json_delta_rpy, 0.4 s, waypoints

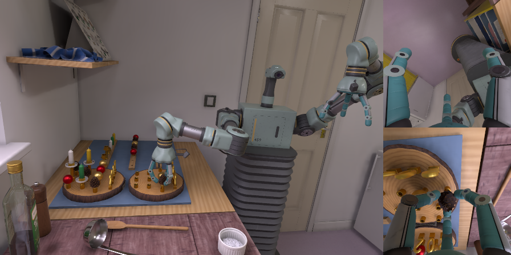R 415 -502 93, 0 0 -100, 92 -39 0, 32, tips 0 -24 146, 21 12 146, -20 12 146. L 421 166 417, 0 0 -100, 0 -100 0, 142, tips 0 82 147, 71 -41 147, -71 -41 147. Base. Camera 1285 -412 568, -96 1 -27, -1 100 8

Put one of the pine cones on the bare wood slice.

{"right": {"position": {"x": -0.1, "y": -0.6, "z": -6.4}, "grip": 0.12, "thumb": {"thumb_x": 0.0, "thumb_y": 6.5, "thumb_z": -2.5}, "index": {"index_x": -9.0, "index_y": -5.5, "index_z": -4.0}, "middle": {"middle_x": 9.0, "middle_y": -4.0, "middle_z": -4.0}}, "left": {"position": {"x": -0.3, "y": -0.1, "z": 0.2}}}
